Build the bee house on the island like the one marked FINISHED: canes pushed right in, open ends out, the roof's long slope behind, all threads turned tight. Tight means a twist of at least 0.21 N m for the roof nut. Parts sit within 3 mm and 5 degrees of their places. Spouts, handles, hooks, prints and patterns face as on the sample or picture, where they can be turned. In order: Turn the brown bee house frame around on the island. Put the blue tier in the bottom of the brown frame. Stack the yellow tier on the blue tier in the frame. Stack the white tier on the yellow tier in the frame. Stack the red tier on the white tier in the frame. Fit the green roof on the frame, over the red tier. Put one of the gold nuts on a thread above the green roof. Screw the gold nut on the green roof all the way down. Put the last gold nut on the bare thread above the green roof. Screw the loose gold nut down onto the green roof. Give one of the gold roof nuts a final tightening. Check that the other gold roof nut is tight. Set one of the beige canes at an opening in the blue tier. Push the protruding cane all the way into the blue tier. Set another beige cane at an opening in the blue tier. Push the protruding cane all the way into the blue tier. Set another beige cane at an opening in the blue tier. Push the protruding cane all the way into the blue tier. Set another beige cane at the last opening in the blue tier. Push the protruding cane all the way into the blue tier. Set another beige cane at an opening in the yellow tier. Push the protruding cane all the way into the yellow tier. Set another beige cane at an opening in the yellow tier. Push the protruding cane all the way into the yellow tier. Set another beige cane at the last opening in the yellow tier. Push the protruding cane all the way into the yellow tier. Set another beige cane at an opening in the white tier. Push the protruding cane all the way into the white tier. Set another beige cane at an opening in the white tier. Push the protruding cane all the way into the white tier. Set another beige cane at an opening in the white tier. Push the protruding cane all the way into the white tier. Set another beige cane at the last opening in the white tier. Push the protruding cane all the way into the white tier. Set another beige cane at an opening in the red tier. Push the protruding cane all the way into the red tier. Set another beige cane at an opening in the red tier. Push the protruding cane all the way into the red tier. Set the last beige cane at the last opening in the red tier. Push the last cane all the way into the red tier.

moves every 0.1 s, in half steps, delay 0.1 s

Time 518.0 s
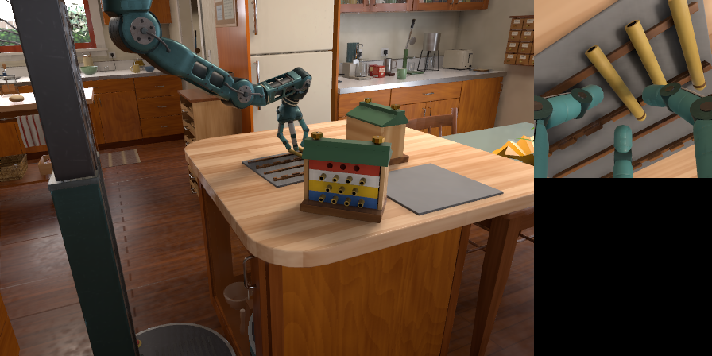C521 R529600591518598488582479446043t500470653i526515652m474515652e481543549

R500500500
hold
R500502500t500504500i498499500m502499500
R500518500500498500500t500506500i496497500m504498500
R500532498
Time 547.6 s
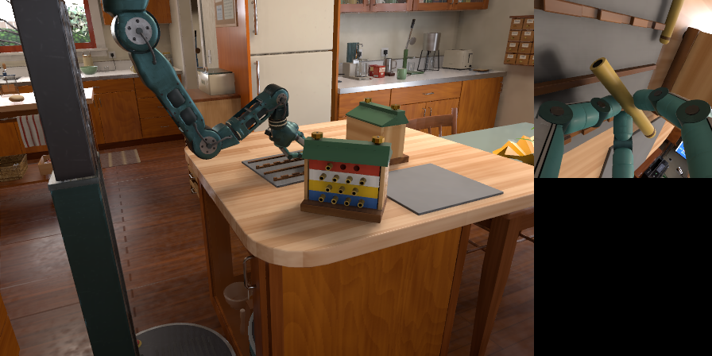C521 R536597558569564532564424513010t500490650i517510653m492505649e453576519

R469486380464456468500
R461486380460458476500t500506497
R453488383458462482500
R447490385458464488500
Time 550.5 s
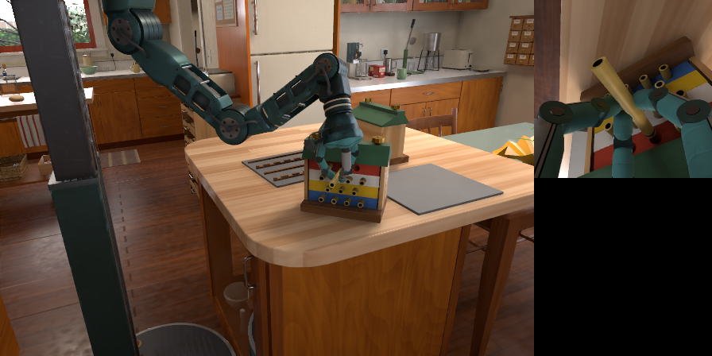C521 R547580463509597521486481597010t500489650i517510653m492505650e485553486

R506498518i485492492m506499497
R508500520i485492492m506499497
R508500518i485492492m506499497
R506500514t500504498i484491492m506499497
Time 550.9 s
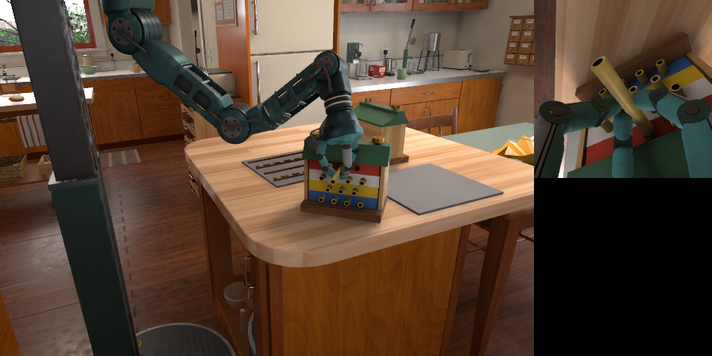C521 R548579466508598520485482597010t500489650i517510653m492504649e486552488

Rt500505498i482490491m508498496
Rt500507497i481489490m509497495
Rt500507496i480489489m510497494
Rt500505497i485492492m508498496
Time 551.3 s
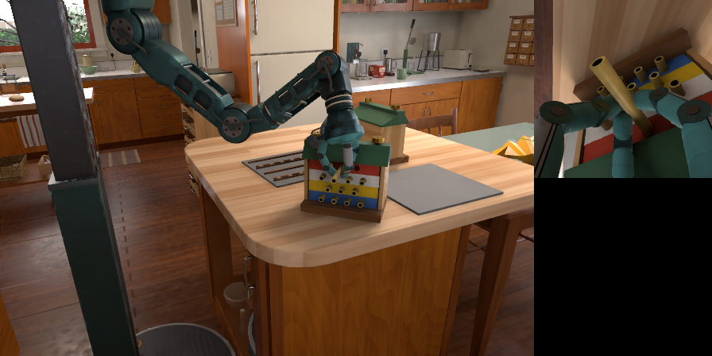C521 R548579467508598520485482597009t500490650i517510653m493504649e486552488

Rt500501499i495497498m502499499
Rt500499500i501500500m499500500
Rt500498500m498501500
R500500502t500497500i501501499m497501500
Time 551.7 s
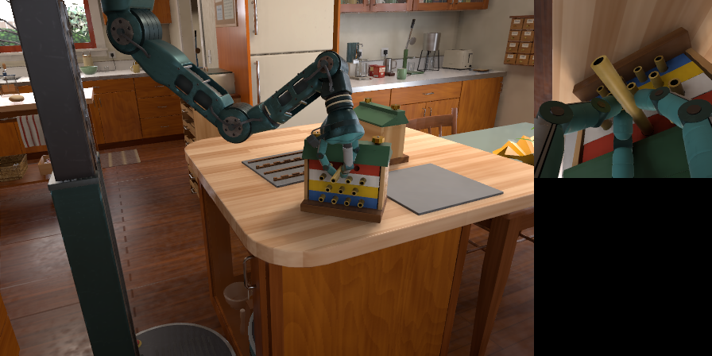C521 R548579467508598520485482597011t500489650i519511654m493504649e486552488

Rt500497500i501501499m497502500
Rt500493501i504502499m492504501
Rt500489502i506503500m488507503
Rt500490502i504502500
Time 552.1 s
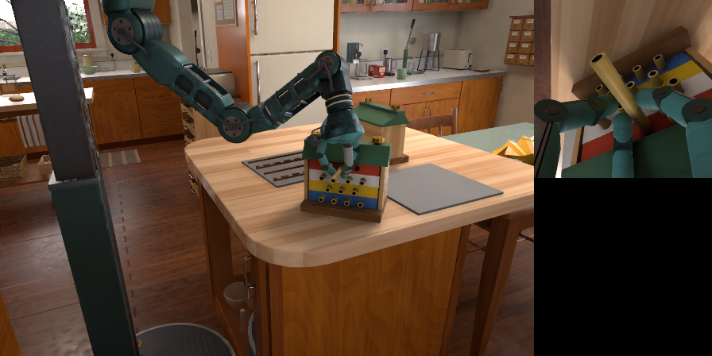C521 R548579467508598520485481597020t500484651i521512653m488507649e486552488

Rt500493501i501500500m491505502
Rm491505503
Rm491505503
Rm491505503
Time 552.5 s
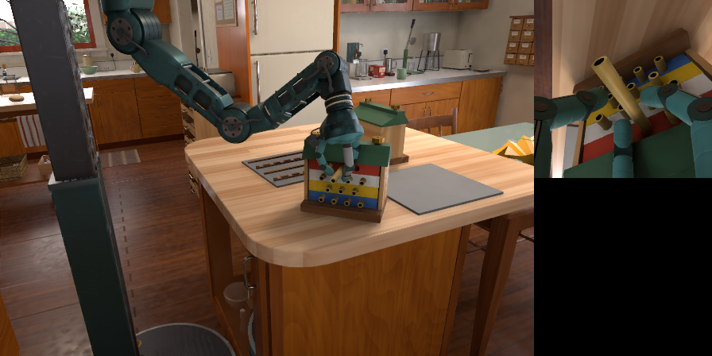C521 R548579466509598520486481597033t500475652i523513653m481511651e486552488

R502502502
R500502494502500498500m491505502
R488508470514500494500m491505502
R475514442526500490500
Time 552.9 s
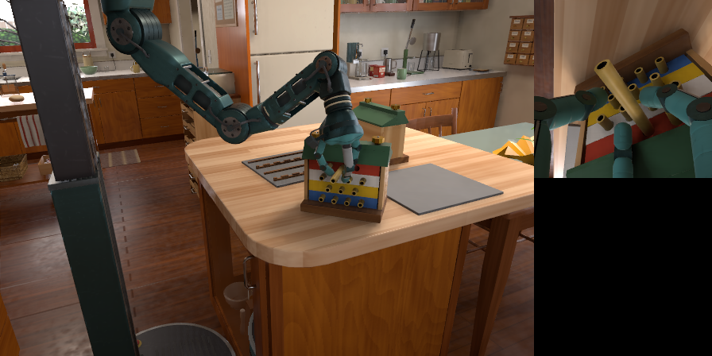C521 R547580464511596524485477596038t500475652i523513653m474515653e484553485

R463516420532502486500m501499500
R459514416534502486500m505497499
R463512434526502488500
R468508460516502492500
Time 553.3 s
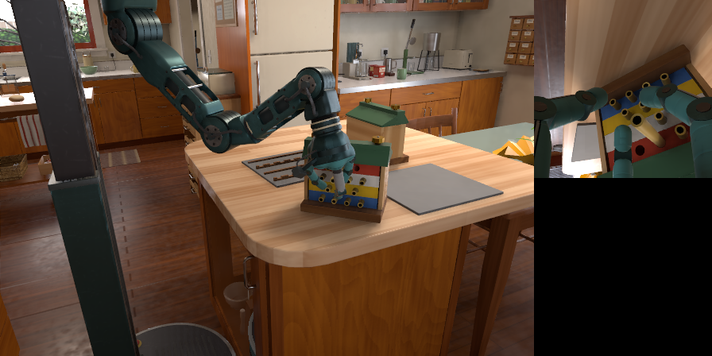C521 R539583448519587545483457589037t500475652i523513653m476514653e476554471

R474504490508500496500
R478500510
R486500510
hold
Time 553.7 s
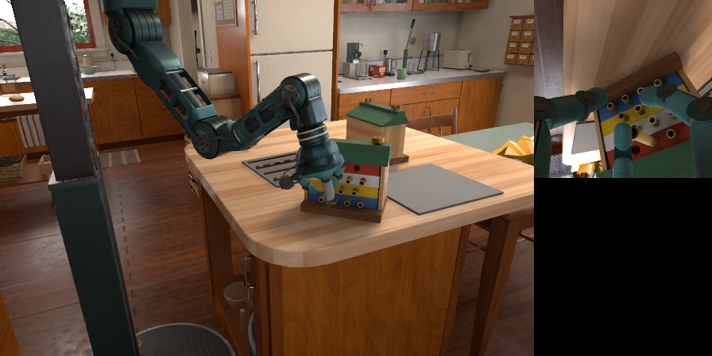C521 R535583448521585548482455587036t500475652i523513653m477513653e472557470

hold
hold
R502498506
R504496512
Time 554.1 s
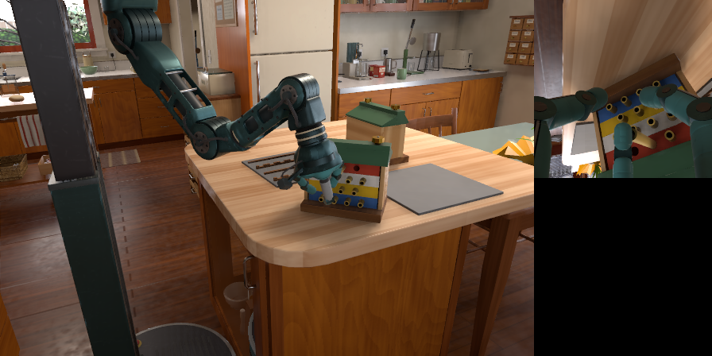C521 R535583448521585548482455587036t500475652i523513653m477513653e472557470

R510496520
R518496528
R526498544
R529500562
